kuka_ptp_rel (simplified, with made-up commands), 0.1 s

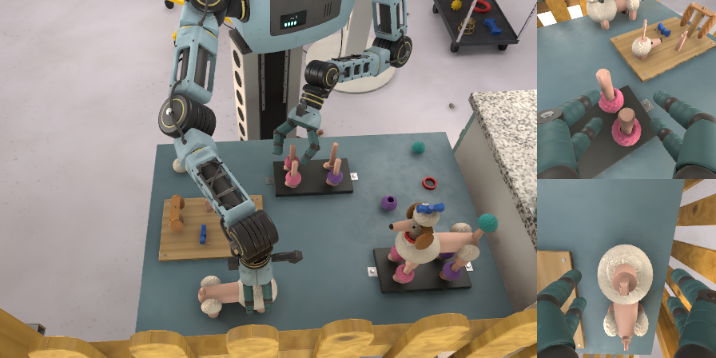R joints 59 34 -44 53 53 -94 26, 592 -360 94, 0 0 -100, 94 -34 0, 99, tips 19 -58 131, 19 58 131, -19 58 131, -19 -58 131. L joints 11 17 -71 123 -5 -62 117, 313 -132 88, 48 -62 -62, -79 -61 0, 58, tips 19 37 131, 19 -37 131, -19 -36 131, -19 37 131. Torso joints 686. Base. Camera 916 -486 981, -51 25 -82, 43 90 0

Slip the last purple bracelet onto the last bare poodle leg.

R: GRIP(99.5)
L: PTP_REL {A1 1.36, A2 -0.96, A3 1.04, A4 1.69, A5 1.63, A6 -3.13, A7 -0.44}
L: GRIP(58.2)
